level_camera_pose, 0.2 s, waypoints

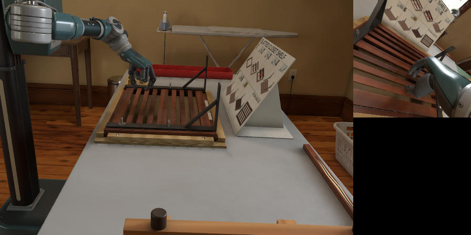R -109 360 1169, 2 100 -2, 99 -3 -16, 28, tips 15 25 124, 24 68 125, 7 68 125, -10 40 65, -22 39 59. Base. Camera 464, 2 38 93, 100 -5 0
R473590542502600498599497484028t500500500i500500500m500500500r500500500l500500500 B500500500

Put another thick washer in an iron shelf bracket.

R474590561502600499599498486028t500499499r500500501
